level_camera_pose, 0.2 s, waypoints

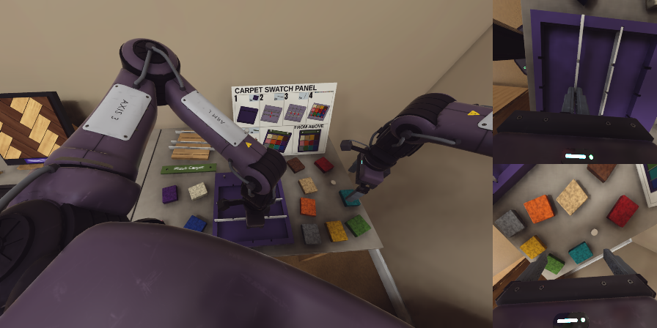R 352 487 266, 0 100 0, 41 0 91, 110. L 14 560 173, -6 100 -1, -7 0 100, 3. Base. Head 22 55. Camera 1431, 0 82 58, 100 0 0
R588622316500600500541500591110 L504640293494600499493500600003 B500500500 E500500

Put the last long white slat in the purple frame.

L504640294494600499492500600000
